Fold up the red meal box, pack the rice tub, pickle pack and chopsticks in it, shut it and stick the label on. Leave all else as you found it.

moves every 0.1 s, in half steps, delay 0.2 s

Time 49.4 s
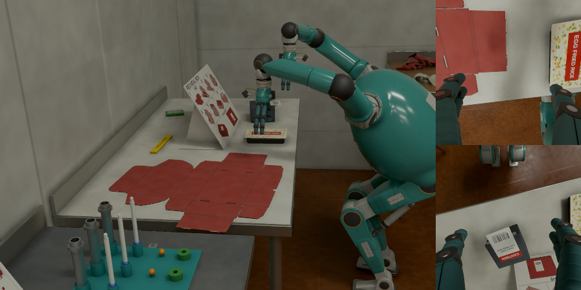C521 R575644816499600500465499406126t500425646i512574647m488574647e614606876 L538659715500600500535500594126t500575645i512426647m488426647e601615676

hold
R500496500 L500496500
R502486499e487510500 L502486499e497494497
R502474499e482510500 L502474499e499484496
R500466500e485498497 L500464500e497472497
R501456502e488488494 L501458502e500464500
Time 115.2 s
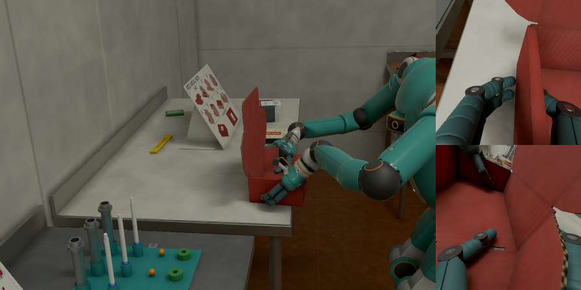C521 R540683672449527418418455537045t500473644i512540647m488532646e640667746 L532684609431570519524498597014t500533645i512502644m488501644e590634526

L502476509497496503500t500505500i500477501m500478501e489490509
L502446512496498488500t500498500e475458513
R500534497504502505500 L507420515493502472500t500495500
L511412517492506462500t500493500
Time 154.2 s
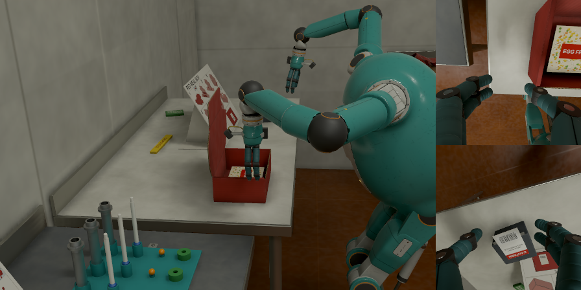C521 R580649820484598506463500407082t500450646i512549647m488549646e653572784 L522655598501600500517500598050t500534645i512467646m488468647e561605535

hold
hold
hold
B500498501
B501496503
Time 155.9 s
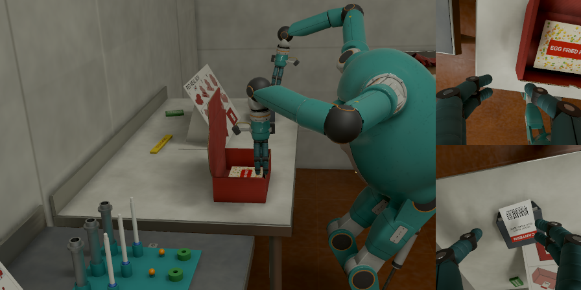C521 R564649834483598505473500404082t500450646i512549647m488549646e640572805 L527655607501600500508500600050t500534645i512467646m488468647e573605548

B506464525
B506463525
B506463526
B506462526
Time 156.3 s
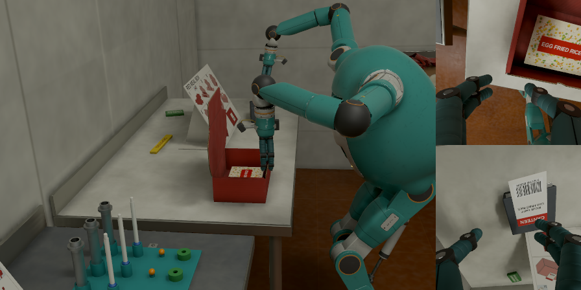C521 R549649844483598503481500402082t500450646i512549647m488549646e629572820 L532655615501600500500500600050t500534645i512467646m488468647e581605559

B506461527
B506461527
B507461527
B507461527
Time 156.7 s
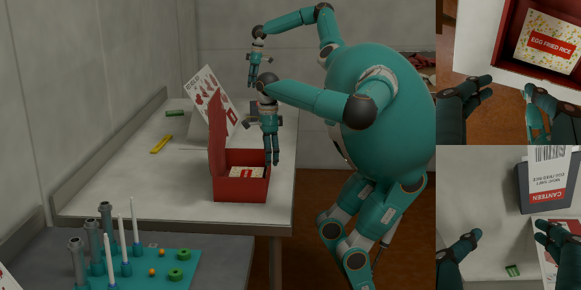C521 R534649853483599502489500401082t500450646i512549647m488549646e615572835 L535655624501600500491500600050t500534645i512467646m488468647e589605571

B506462527
B506463526
B506464525
B506465525
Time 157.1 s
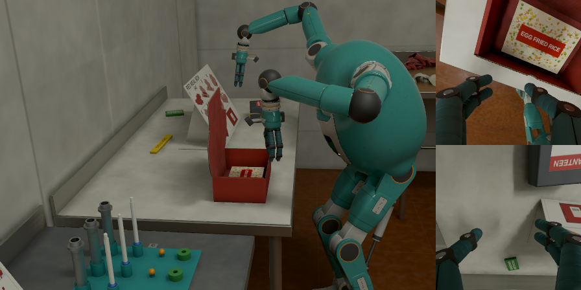C521 R518649861483599500497500400082t500450646i512549647m488549646e600572850 L538655632501600500483500599050t500534645i512467646m488468647e596605585

B505466524
B505467523
B505469521
B504471520
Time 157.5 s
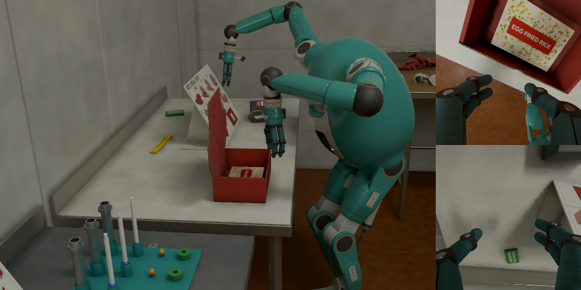C521 R504649867483599499504500400082t500450646i512549647m488549646e585572863 L539655639501600500477500597050t500534645i512467646m488468647e601605597

B504474518
B504476516
B503479515
B503481513
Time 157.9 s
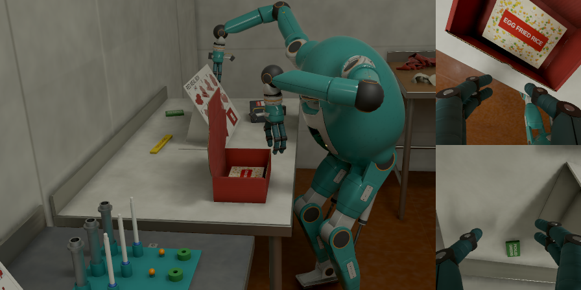C521 R490649871483599498510500401082t500450646i512549647m488549646e573572872 L541655647501600500470500595050t500534645i512467646m488468647e605605608

B502484511
B502487509
B501490508
B501493505
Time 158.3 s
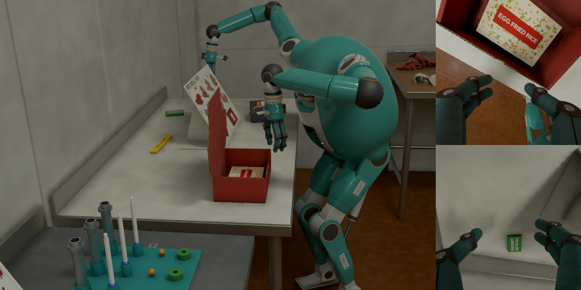C521 R483649874483599497514500401082t500450646i512549647m488549646e564572878 L541655651501600500467500594050t500534645i512467646m488468647e606605615

B501496503
hold
hold
hold
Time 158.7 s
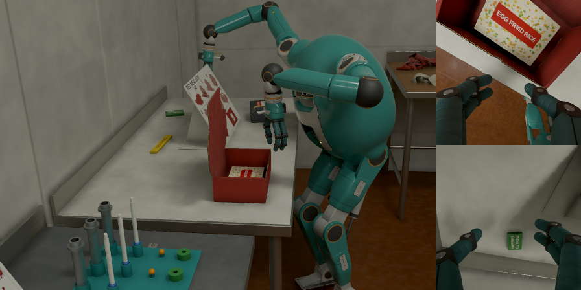C521 R479649874483599497516500401082t500450646i512549647m488549646e560572880 L541655653501600500465500594050t500534645i512467646m488468647e607605618

hold
hold
hold
R461520488
R422542474
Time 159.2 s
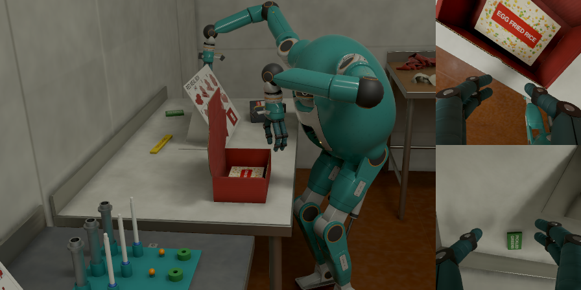C521 R479649874483598497516500401082t500450646i512549647m488549646e560572880 L541655653501600500465500594050t500534645i512467646m488468647e607605618

R407552468
R406550471501502502500
R408548469501502502500
R409546471
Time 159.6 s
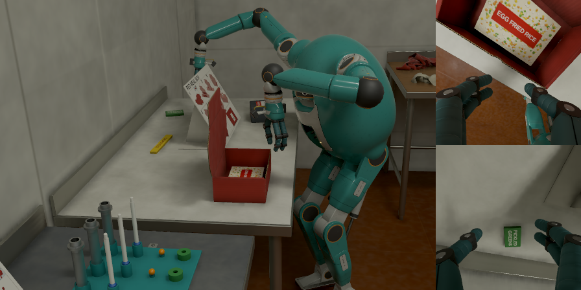C521 R466656869484599497516499401082t500450646i512549647m488549646e547581879 L541655653501600500465500594050t500534645i512467646m488468647e607605618

R406546471
R413544473
R446528482
hold
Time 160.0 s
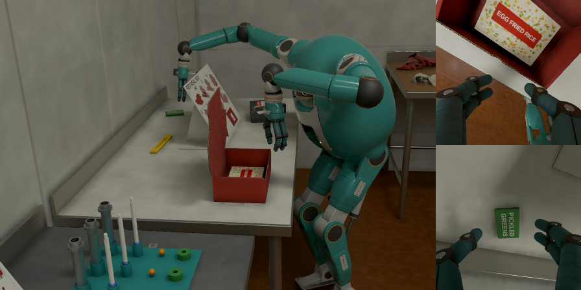C521 R445667863484599497515500401082t500450646i512549647m488549646e528597873 L541655653501600500465500594050t500534645i512467646m488468647e607605618

R498498501
hold
hold
hold
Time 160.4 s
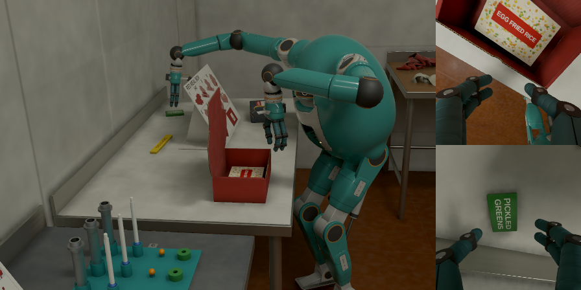C521 R438670861483599497515500401082t500450646i512549647m488549646e522602869 L541655653501600500465500594050t500534645i512467646m488468647e607605618

hold
R501498502
hold
R501500502
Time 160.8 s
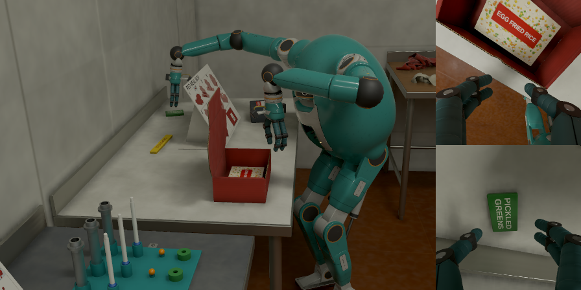C521 R438670861483598498515500401082t500450646i512549647m488549646e522602869 L541655653501600500465500594050t500534645i512467646m488468647e607605618

hold
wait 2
R501516504
R504546512500504500500
R506562513
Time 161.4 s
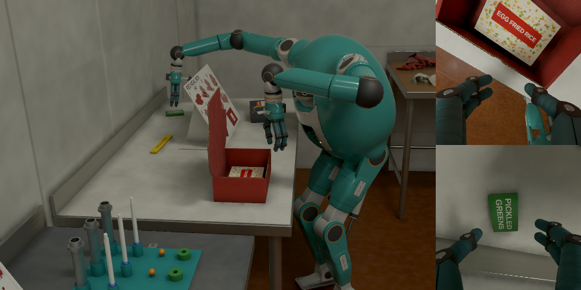C521 R439670861483598498515500401082t500450646i512549647m488549646e522602869 L541655653501600500465500594050t500534645i512467646m488468647e607605618

R504554507
R501534502
R500516500
hold
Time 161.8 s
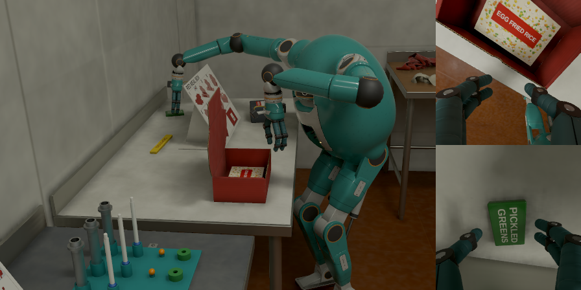C521 R439679863483598498513500401082t500450646i512549647m488549646e521606869 L541655653501600500465500594050t500534645i512467646m488468647e607605618

hold
hold
R500502500
hold
R500502500
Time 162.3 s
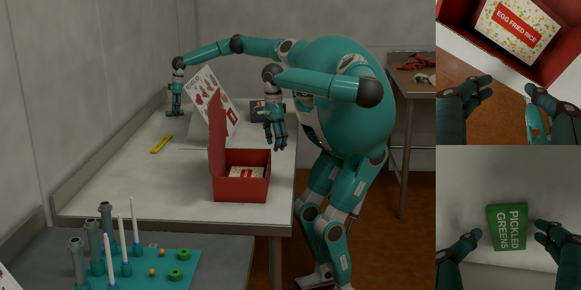C521 R439683863483598498513500401082t500450646i512549647m488549646e521607869 L541655653501600500465500594050t500534645i512467646m488468647e607605618

R500502500
hold
R500502500
hold
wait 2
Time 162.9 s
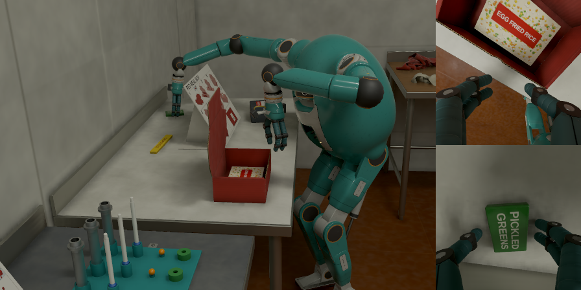C521 R439683863483598498513500401082t500450646i512549647m488549646e521608869 L541655653501600500465500594050t500534645i512467646m488468647e607605618

hold
R500502500
hold
R500502500
R500504500
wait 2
R500500500t500510500i500491500m500491500
Rt500513500i500488500m500488500
Ri500488500m500488500
Rt500507499i500488500m500488500
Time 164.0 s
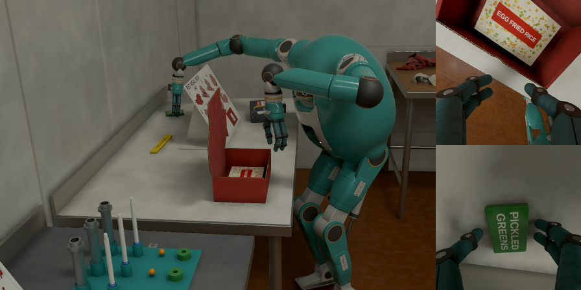C521 R439684863483598498513500401075t500454646i512546646m488546646e521608869 L541655653501600500465500594050t500534645i512467646m488468647e607605618

Rt500504499i500495500m500495500
Rt500499500i500495500m500501500
R500496500t500502500i500499500m500499500
R500464500t500506500i500497500m500496500
R499426498t500510498i500495499m500493499
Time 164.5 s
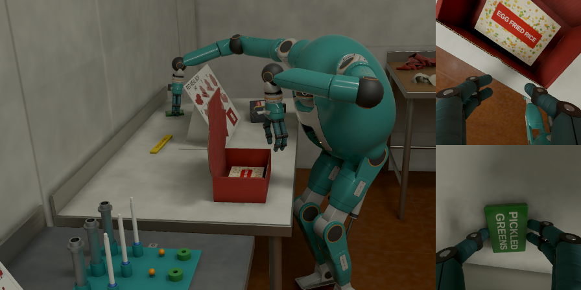C521 R439684863483598498513500401058t500461645i512536647m488536647e521608869 L541655653501600500465500594050t500534645i512467646m488468647e607605618

R502406493
R508404481t500508499i500491499m500494499
R512400461i500489498
R517396448i500489499
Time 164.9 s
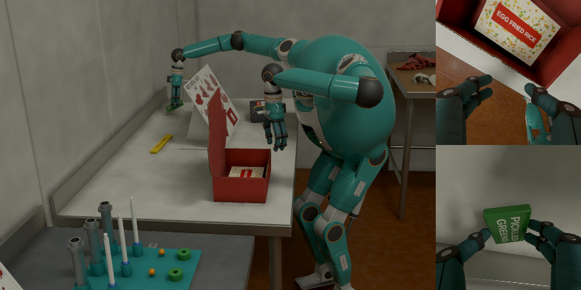C521 R439673863483598498513500401053t500464645i512537647m488532646e523602870 L541655653501600500465500594050t500534645i512467646m488468647e607605618

R522396438i500490499
R522396435
R524396434
R524396434
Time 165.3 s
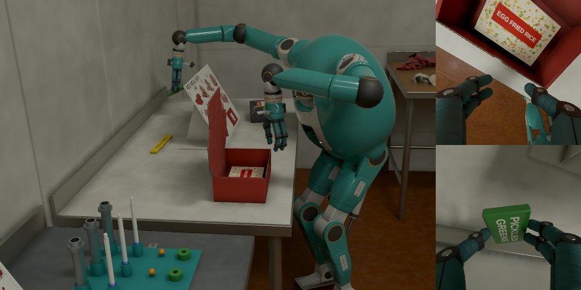C521 R443651854482598498513500401052t500464646i512536647m488531646e526595871 L541655653501600500465500594050t500534645i512467646m488468647e607605618

R522396433e482478478
R521396434
R522394435
R522404438
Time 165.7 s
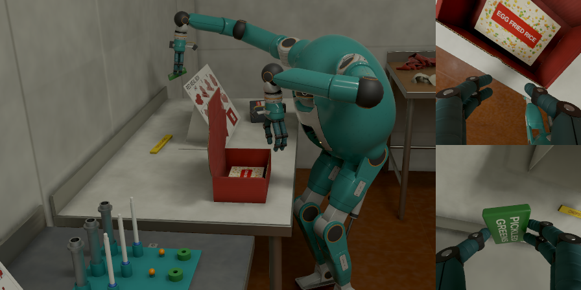C521 R449625838482598498513500401052t500464646i512536647m488531646e524590868 L541655653501600500465500594050t500534645i512467646m488468647e607605618

R514440463
R504480489
R500500500
hold
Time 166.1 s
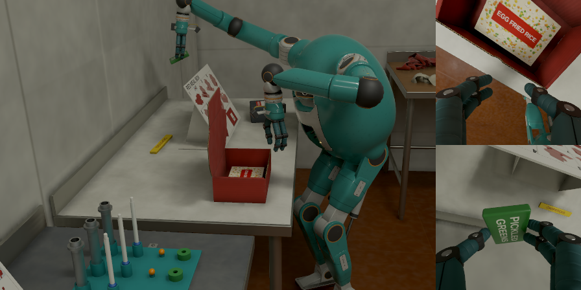C521 R453606826482598498513500401052t500464646i512536647m488531646e518586861 L541655653501600500465500594050t500534645i512467646m488468647e607605618

hold
hold
hold
R499502498
hold
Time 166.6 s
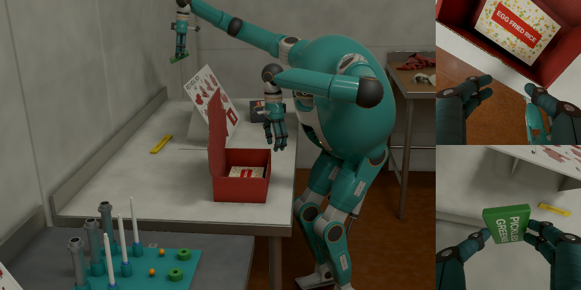C521 R453606826483598497513500401052t500464646i512536647m488531646e518586861 L541655653501600500465500594050t500534645i512467646m488468647e607605618

hold
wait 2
B500502499
B500505499
B501508498
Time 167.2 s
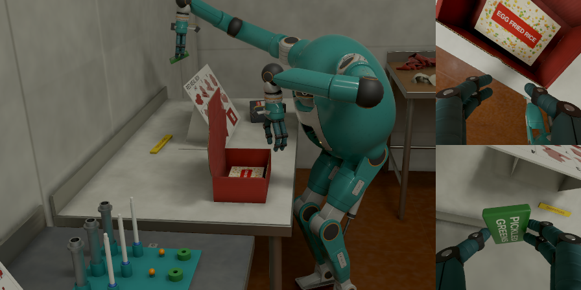C521 R453606826483598497513500401052t500464646i512536647m488531646e518586861 L541655653501600500465500594050t500534645i512467646m488468647e607605618

B501510497
B501513496
B501515496
B502517495
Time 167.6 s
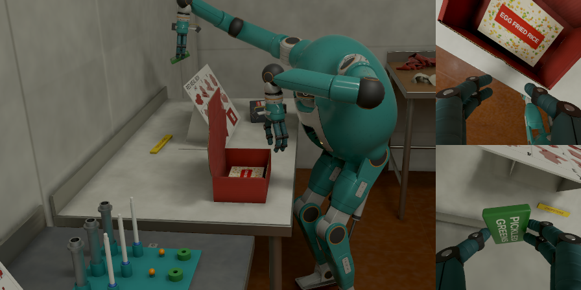C521 R454606824483598498512500401052t500464646i512536647m488531646e519586858 L541655650501600500466500594050t500534645i512467646m488468647e607605615

B502520495
B502522494
B502524493
B502526493
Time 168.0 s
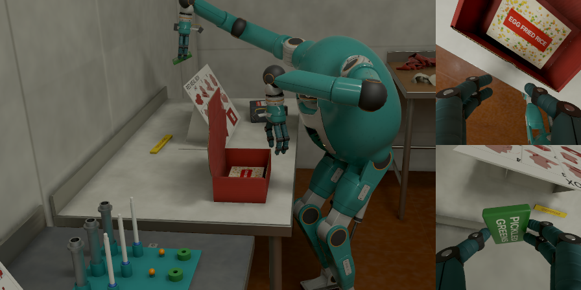C521 R457606820483598498511500401052t500464646i512536647m488531646e523586852 L542655645501600500467500594050t500534645i512467646m488468647e607605608

B502528492
B503530492
B503531491
B503532491
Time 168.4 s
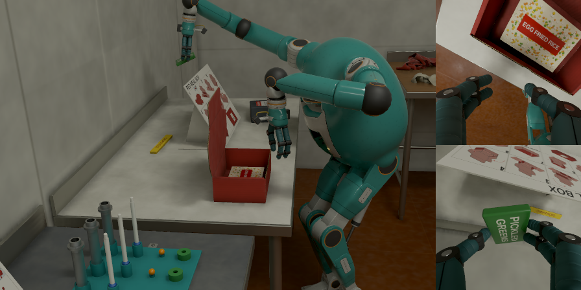C521 R462607811483598498509500400052t500464646i512536647m488531646e528586844 L542655635501600500469500595050t500534645i512467646m488468647e607605597

B503534490
B503536490
B503537490
B503537490
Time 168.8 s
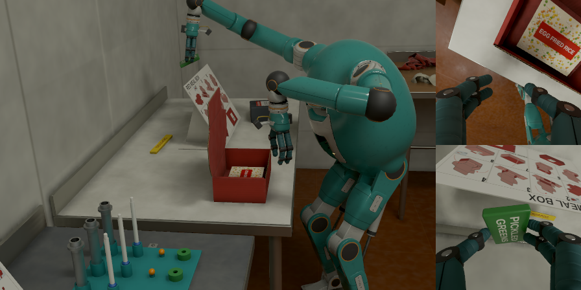C521 R467607802483598499506500400052t500464646i512536647m488531646e534586832 L542655623501600500472500596050t500534645i512467646m488468647e606605584

B503538489
B504539489
B504539489
B504539489
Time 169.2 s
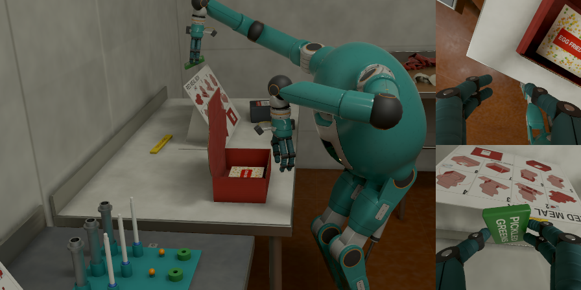C521 R473607790483598499503500400052t500464646i512536647m488531646e540586819 L542655609501600500475500597050t500534645i512467646m488468647e605605568

B503540489
B503540489
B503539489
B504539489
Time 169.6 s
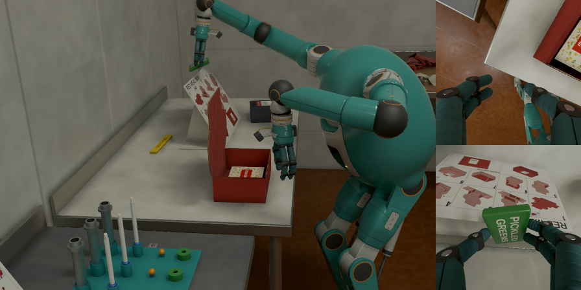C521 R478607778483598500499500400052t500464646i512536647m488531646e547586804 L542655595501600500478500598050t500534645i512467646m488468647e603605552

B504539490
B504538490
B503536490
B503535490
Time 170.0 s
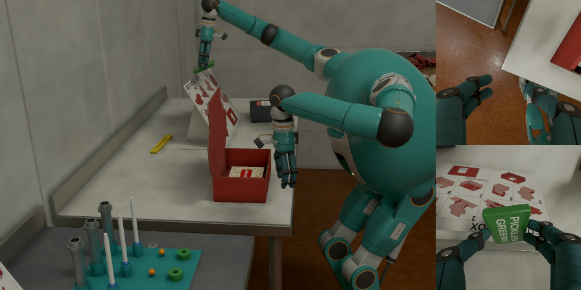C521 R483607766483598500496500400052t500464646i512536647m488531646e553586790 L541655581501600500482500598050t500534645i512467646m488468647e600605535

B503535490
B503534490
B503532491
B503530492
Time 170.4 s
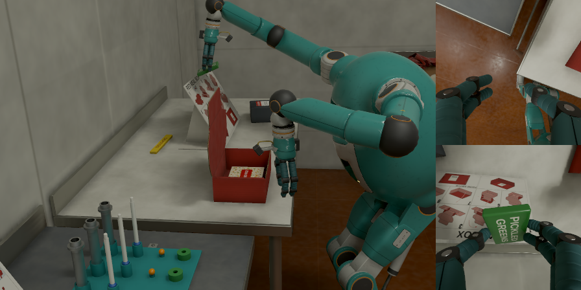C521 R488606755483598501493500400052t500464646i512536647m488531646e558586776 L540655568501600500485500599050t500534645i512467646m488468647e597605521

B502528492
B502526493
B502524493
B502522494
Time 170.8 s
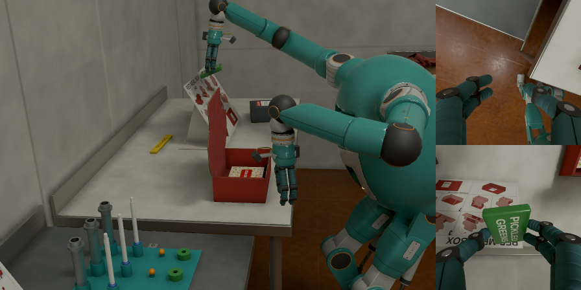C521 R491606746483598501490500400052t500464646i512536647m488531646e562586765 L538655558501600500487500599050t500534645i512467646m488468647e595605508

B502520494
B502518495
B501516496
B501514496
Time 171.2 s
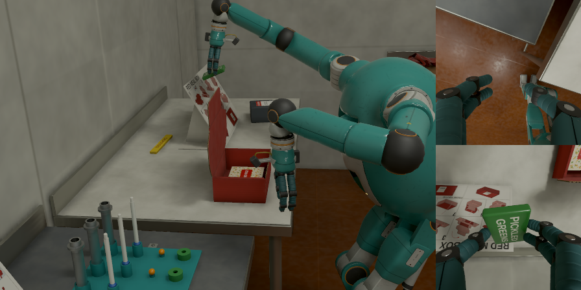C521 R493606738483598502488500401052t500464646i512536647m488531646e565586756 L537655548501600500489500599050t500534645i512467646m488468647e592605499

B501511497
B500508498
B500505499
R501500502500502500500 B500503499
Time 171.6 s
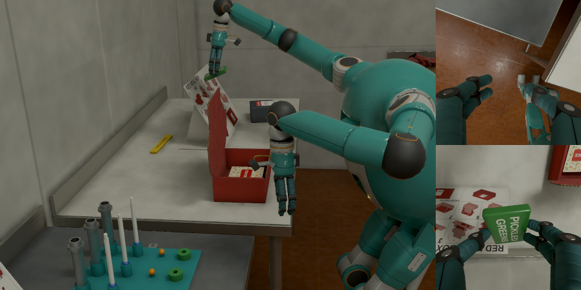C521 R495606733483598502487500401052t500464646i512536647m488531646e566586751 L536655544501600500490500600050t500534645i512467646m488468647e591605493

hold
hold
R536514465
R574530429
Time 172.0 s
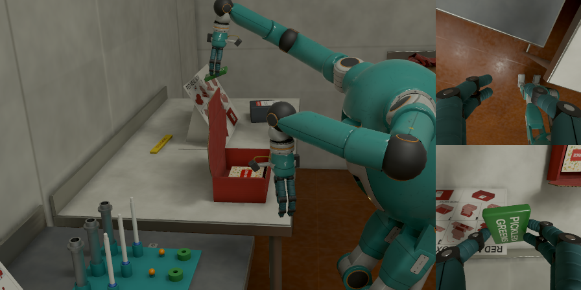C521 R495606732483598502486500401052t500464646i512536647m488531646e567586749 L536655542501600500491500600050t500534645i512467646m488468647e591605492

R589534417
R588534415
R585536415
R577540414
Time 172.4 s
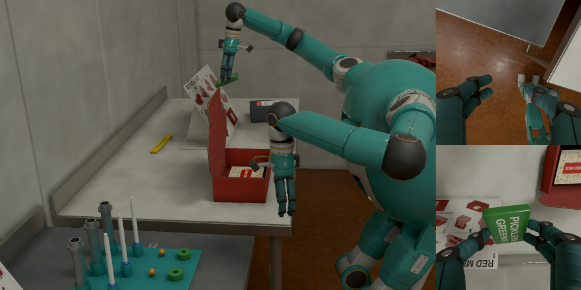C521 R508612720482598503486500401052t500464646i512536647m488531646e575586754 L536655542501600500491500600050t500534645i512467646m488468647e591605492

R553546410
R525554404e448512478
R499560398499502498500
R482564396
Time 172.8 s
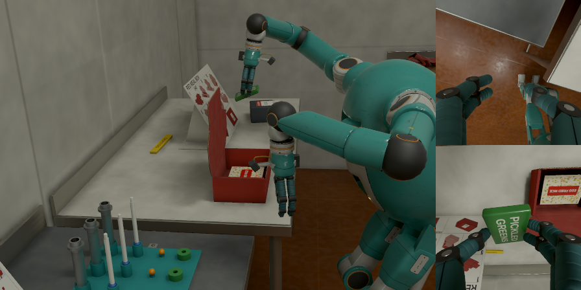C521 R523621701482598503486501401052t500464646i512536647m488531646e577586755 L536655542501600500491500600050t500534645i512467646m488468647e591605492

R477568395
R476568398
R476566398
R478566397
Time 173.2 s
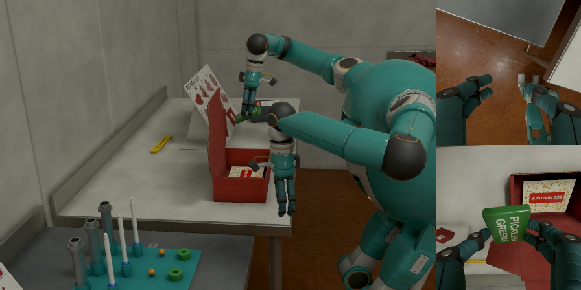C521 R521635678483598503485501401052t500464646i512536647m488531646e557593744 L536655542501600500491500600050t500534645i512467646m488468647e591605492

R478566397
R478562404
R486538442e471518449
R496512483
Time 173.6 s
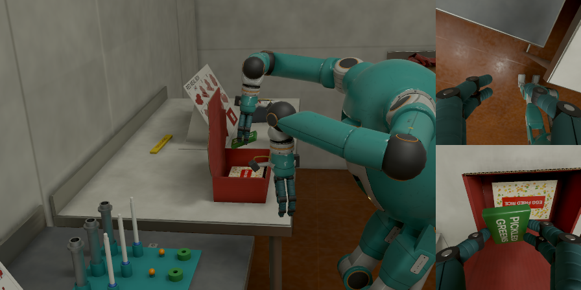C521 R516650656483599503485500401052t500464646i512536647m488531646e541604726 L536655542501600500491500600050t500534645i512467646m488468647e591605492

hold
hold
hold
hold
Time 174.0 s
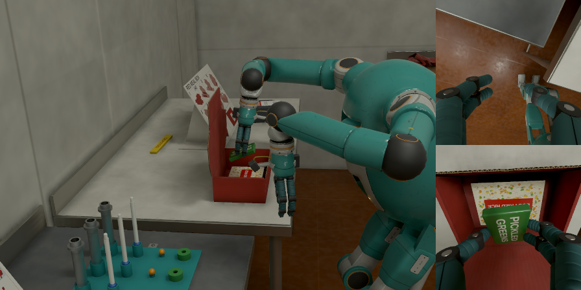C521 R514655648483598503485500401052t500464646i512536647m488531646e537606719 L536655542501600500491500600050t500534645i512467646m488468647e591605492

hold
R498498501
hold
hold
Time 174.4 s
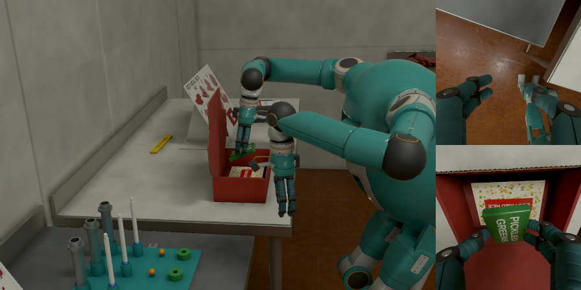C521 R514655648483598502485500401052t500464646i512536647m488531646e537606719 L536655542501600500491500600050t500534645i512467646m488468647e591605492

hold
R507522496500502500500
R513546494500504500500
R511564494
R505568496
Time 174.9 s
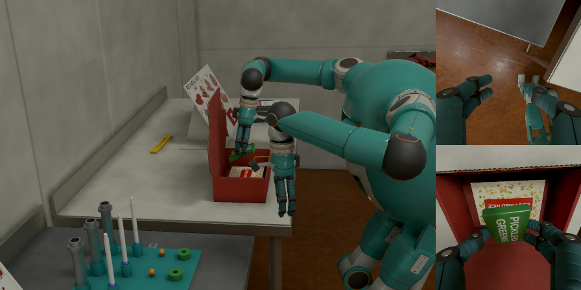C521 R514656648483598503484500401052t500464646i512536647m488531646e537607719 L536655542501600500491500600050t500534645i512467646m488468647e591605492

R503560500
R500544500
R500532500
R500524500
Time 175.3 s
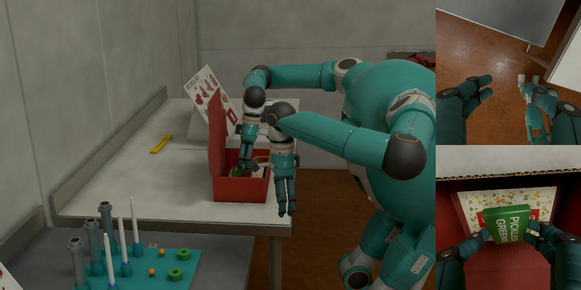C521 R516669647483598503483500401052t500464646i512536647m488531646e537615719 L536655542501600500491500600050t500534645i512467646m488468647e591605492

R500514500
Rt500509499i500493499
hold
hold
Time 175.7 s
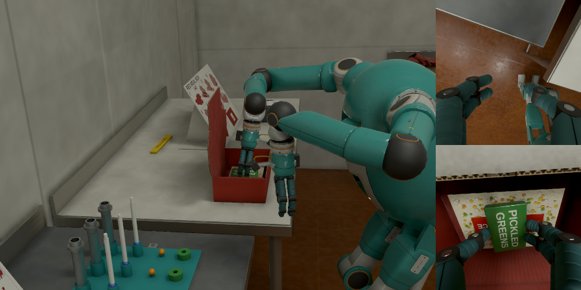C521 R516674647482598502483499401052t500463646i512534646m488531646e538617719 L536655542501600500491500600050t500534645i512467646m488468647e591605492

R501504502t500507499i500495500m500498500
R501500502t500502500i500498500m500499500
Rt500499500i500501500m500501500
Rt500498500i500502500m500502500
Rt500496500i500503500m500504500
Rt500495500i500504500m500505500
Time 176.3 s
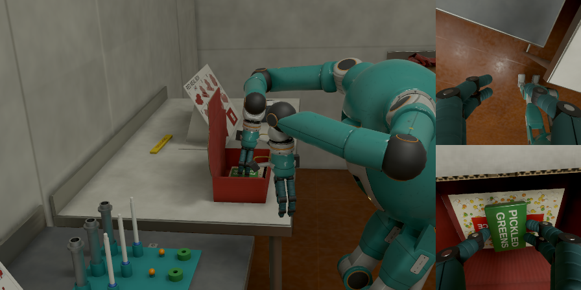C521 R516674647483598502483499401053t500463646i512535646m488531646e538617719 L536655542501600500491500600050t500534645i512467646m488468647e591605492

Rt500492499i500509500m500514500
Rm500512500
Rt500496500m500509501
hold
